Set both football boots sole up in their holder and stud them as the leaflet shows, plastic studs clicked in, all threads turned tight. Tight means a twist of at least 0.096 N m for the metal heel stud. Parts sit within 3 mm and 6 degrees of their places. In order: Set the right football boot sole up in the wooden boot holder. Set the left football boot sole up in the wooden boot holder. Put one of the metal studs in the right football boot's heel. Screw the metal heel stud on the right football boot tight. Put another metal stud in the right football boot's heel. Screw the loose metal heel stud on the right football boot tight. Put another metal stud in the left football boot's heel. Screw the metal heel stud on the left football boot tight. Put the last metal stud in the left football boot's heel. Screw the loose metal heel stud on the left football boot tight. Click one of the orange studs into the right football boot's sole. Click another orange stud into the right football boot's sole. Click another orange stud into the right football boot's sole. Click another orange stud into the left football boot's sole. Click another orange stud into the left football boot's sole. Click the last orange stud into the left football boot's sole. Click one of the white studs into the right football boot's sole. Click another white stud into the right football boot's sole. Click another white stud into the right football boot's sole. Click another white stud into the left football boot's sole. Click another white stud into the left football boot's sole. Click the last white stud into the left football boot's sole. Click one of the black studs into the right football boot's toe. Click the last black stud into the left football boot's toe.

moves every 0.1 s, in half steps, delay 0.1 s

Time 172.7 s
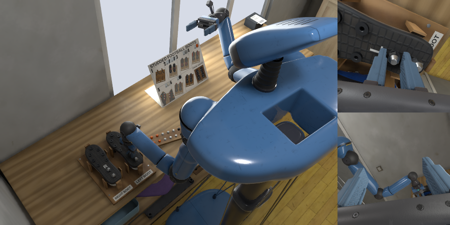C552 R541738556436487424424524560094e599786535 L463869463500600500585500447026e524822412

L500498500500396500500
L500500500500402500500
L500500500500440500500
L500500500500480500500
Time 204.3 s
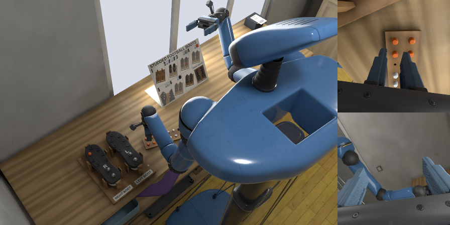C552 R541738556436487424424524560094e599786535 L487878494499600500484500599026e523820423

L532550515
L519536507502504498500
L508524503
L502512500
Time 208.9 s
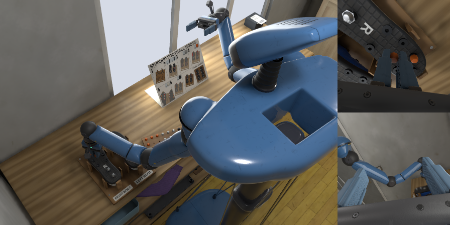C552 R541738556436487424424524560094e599786535 L418862455500600500403500524015e492810423

L485522492500492500500
L496518497
L500510500
hold
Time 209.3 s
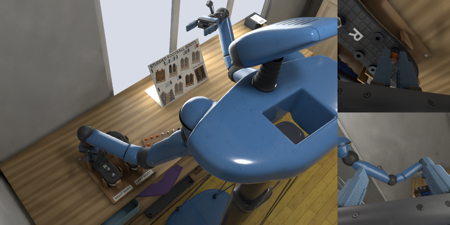C552 R541738556436487424424524560094e599786535 L415866453500600500402500519015e488809423

hold
hold
L498508500
L496516499
L496518499
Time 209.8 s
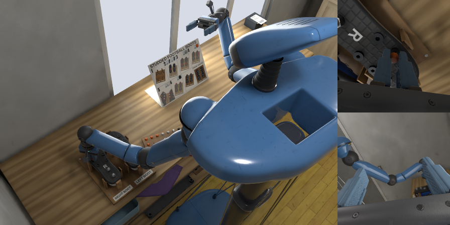C552 R541738556436487424424524560094e599786535 L415867453500600500402500520015e488809423

L500518502502500498500
L504520503503500496500
L505520505505500495500
hold
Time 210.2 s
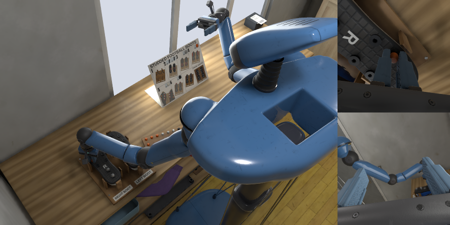C552 R541738556436487424424524560094e599786535 L414870453501600501402500519015e487808423

hold
L505510505498500498500
L506504503498500500500
L504496503498500502500
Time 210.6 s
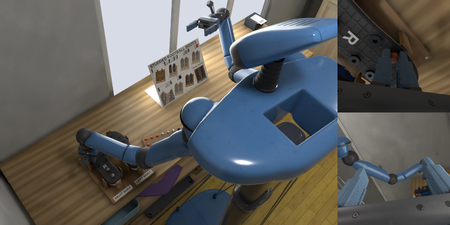C552 R541738556436487424424524560094e599786535 L414870453501600501402501519015e487808423

L504490503498500502500
L502492502
hold
hold
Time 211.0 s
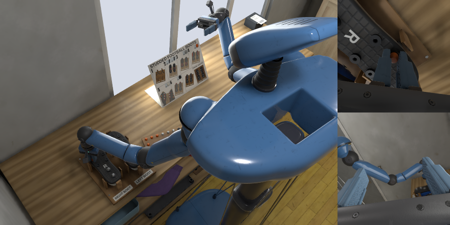C552 R541738557436487424424524560094e599786535 L414869454500600500402500519015e488809423

hold
hold
hold
hold
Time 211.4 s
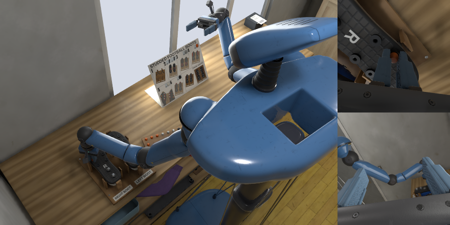C552 R541738556436487424424524560094e599786535 L414869453500600500402500519015e488808423

L500500500
L500502498500498500510
L500502498
hold
hold
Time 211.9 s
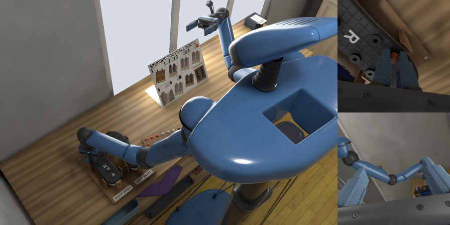C552 R541738556436487424424524560094e599786535 L414869453500600500402500518015e488808423

hold
hold
hold
hold
L500498500
